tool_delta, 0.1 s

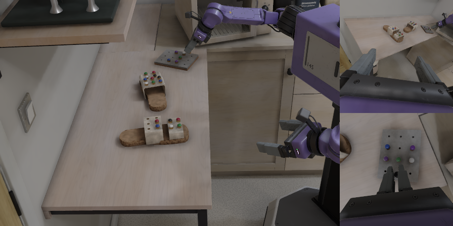R 15 951 1755, -56 82 13, 22 0 98, 14. L 221 769 908, -64 38 66, 69 -9 72, 94. Camera 1024, -4 59 80, 100 7 0

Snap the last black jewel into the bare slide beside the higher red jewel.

R513438487505500494486 L500500500500500500500
